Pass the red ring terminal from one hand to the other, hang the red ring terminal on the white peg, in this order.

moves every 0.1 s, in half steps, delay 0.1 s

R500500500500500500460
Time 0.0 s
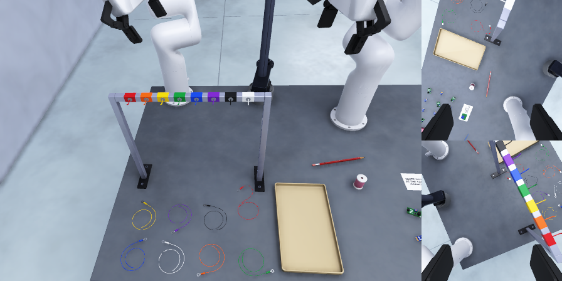C549 R461585409540592495450517415089e443564510 L558584384483599500470495595089e642565444

R495512510496498498460
R489532527487494495460
R485558536479490492460
R487584539473488489460
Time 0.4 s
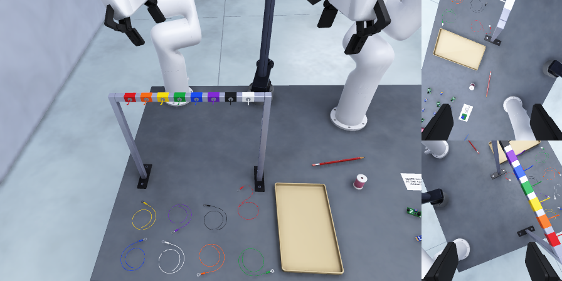C549 R460589412542590491453513412076e441566515 L558584384483599500470495595089e642565444

R493602531469484488460
R501606516466484488463
R516608499469484488500
R522606485471484489500
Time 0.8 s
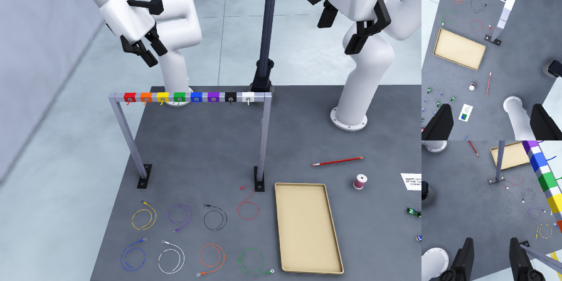C549 R459611417551583478465497407040e437578534 L558584384483599500470495595089e642565444

R531606474472482491500
R536600466473484492500
R542596460476486492500
R544590456478486494500
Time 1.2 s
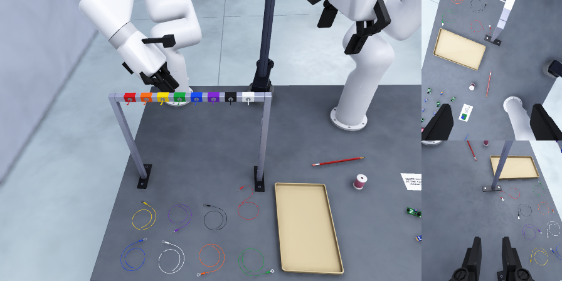C549 R466632411560574470476480405026e431583537 L558584384483599500470495595089e642565444

R548590452480486494500
R551586449482488495500
R551580452486488497500
R550574454487490498500
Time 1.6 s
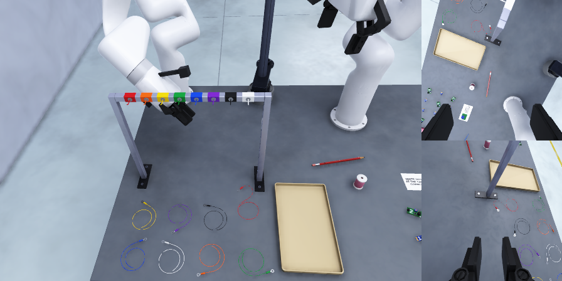C549 R476651401567567468486469406026e421577521 L558584384483599500470495595089e642566444

R545566455490492498500
R545560460494492500500
R545556460499492501500
R547554462500492503500
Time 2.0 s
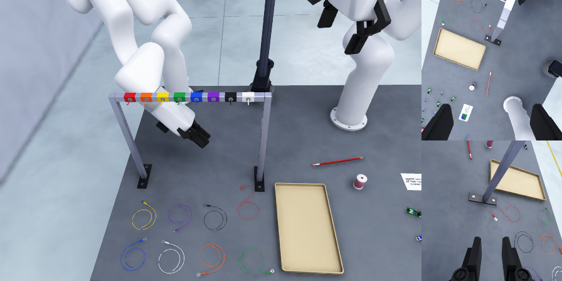C549 R486665392570564470493465407026e412574494 L558584384483599500470495595089e643566444

R549554459503492503500
R555556459507492504500
R558556459513492505500
R561552462518492505500
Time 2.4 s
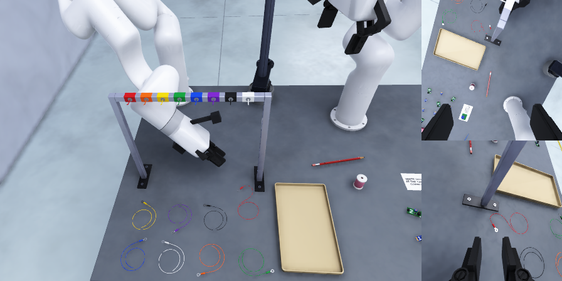C549 R497677384571566478500469405026e412576469 L558584384483599500470495595089e643566444

R559546464522494506500
R553540472524496508500
R540528479520498506500
R529518487515498505500
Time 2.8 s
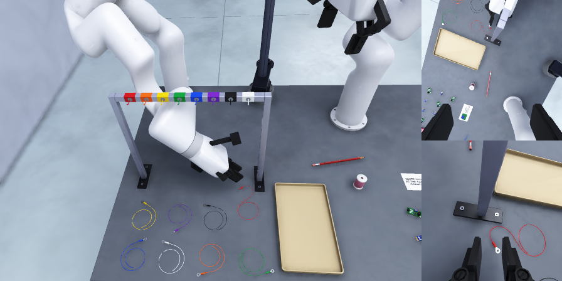C549 R509687377570571493506485401026e423579450 L558584384483599500470495595089e642565444

R514510492511500503500
R507504496
hold
hold
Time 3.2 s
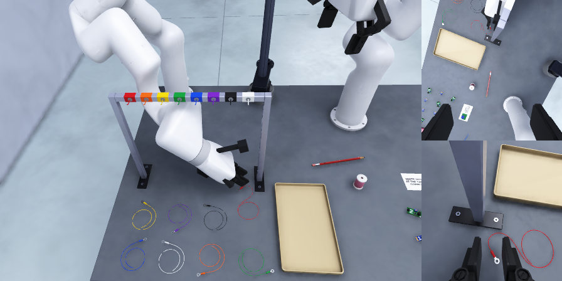C549 R512688376569573498506492401026e429580445 L558584384483599500470495595089e642565444

R500500500499500501490
R501506499
R501514499500498500500
R500528497
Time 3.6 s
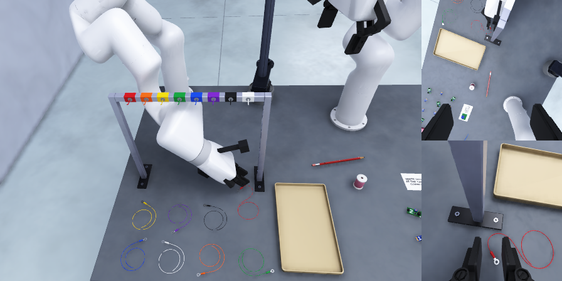C549 R512689376568573498507491401023e429580444 L558584384483599500470495595089e642565444

R500536494500498500500
R503530497
R500516497500498500500
R501510501
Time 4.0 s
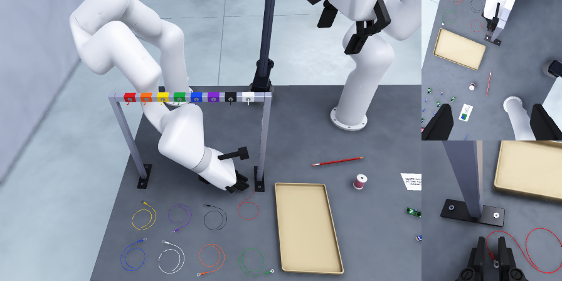C549 R512695375569573499508492401016e428585440 L558584384483599500470495595089e642565444

R499510499
hold
R497508500500502500484
hold
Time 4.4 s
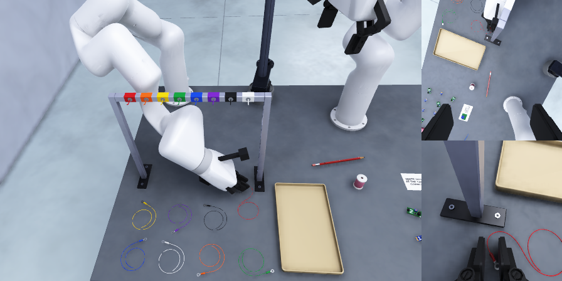C549 R513696375569573500509492401016e428586439 L558584384483599500470495595089e642565444

hold
hold
hold
hold
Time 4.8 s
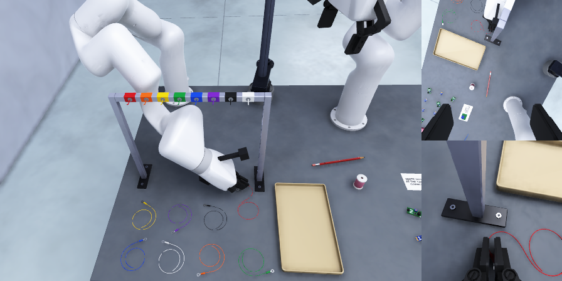C549 R513696375569573500509492401004e427586439 L558584384483599500470495595089e642565444

R499506499
hold
hold
hold
R498502507497498500500 L499500501501494501460
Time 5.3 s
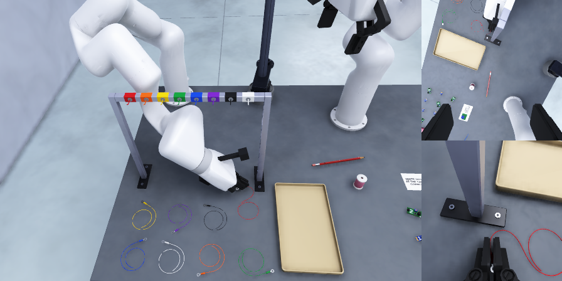C549 R513696375569573500509492401003e427586439 L558584384483599500470495595089e642565444

R497498517494496503500 L497502500504488504460
R498490532491492503500 L496502501505480506460
R500480541489488502500e499472531 L494504500510474507460
R497474544484486504500 L491504503511470509460
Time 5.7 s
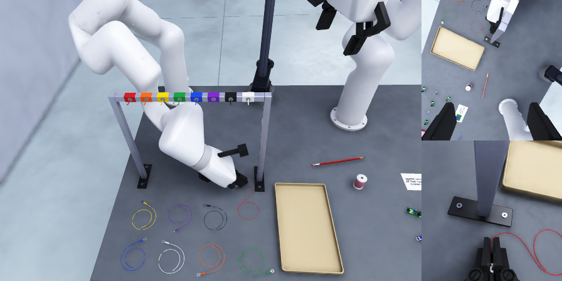C549 R512695379568573499512488401003e426584441 L557584384481598501462491592080e643566445

R500472547483484505500 L493506501514468509460
R501470551481482506500 L490506504515468510460
R501466548479482506500 L489508502517466509466
R504462545477480508500 L489508502518468508500
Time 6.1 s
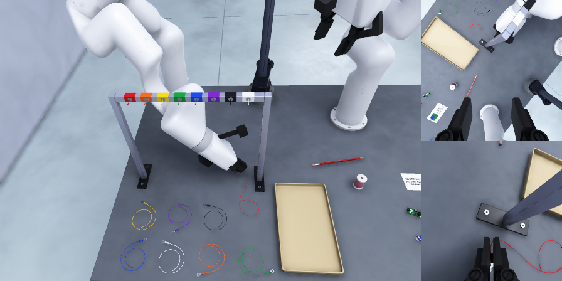C549 R512689389565576497524476406003e426577450 L555585384474596506443480580045e643566447

R507460543476480509500 L486508502521470508500
R510458537473480509500 L486508502524472505500
R512456533471480510500 L486510502525474504500
R513454526471478513500 L484512504525476504500
